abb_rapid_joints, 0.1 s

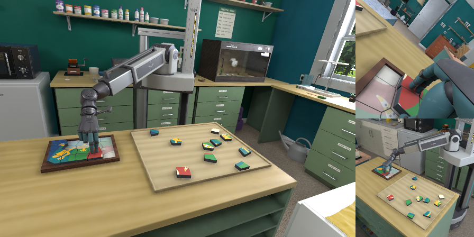R joints 28 73 135 54 -49 -79, 710 -197 35, 23 10 -97, 89 38 25, 46, tips 16 14 122, 24 75 123, 7 77 124, -8 29 64, -17 31 56. Torso joints 703. Base. Camera 1405 136 490, -92 0 -38, -4 100 9
MoveAbsJ [27.6,72.7,135.4,53.7,-48.7,-79.0], vmax, fine, tool0;
g_MoveTo 46.3;
Set_thumb [15.6,14.4,122.0];
Set_index [24.0,74.8,123.1];
Set_middle [6.9,76.7,123.7];
Set_ring [-7.7,28.8,64.1];
Set_little [-17.0,31.0,56.0];
Set_torso [703.4];
Set_base [0.0,0.0,0.0];

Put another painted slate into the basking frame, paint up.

MoveAbsJ [27.4,73.6,133.3,52.3,-49.3,-77.6], vmax, fine, tool0;
g_MoveTo 63.1;
Set_thumb [15.1,6.1,122.1];
Set_index [24.0,85.9,123.1];
Set_middle [6.9,86.9,122.7];
Set_ring [-8.2,29.3,70.6];
Set_little [-17.5,31.0,60.6];
Set_base [0.1,0.0,0.0];
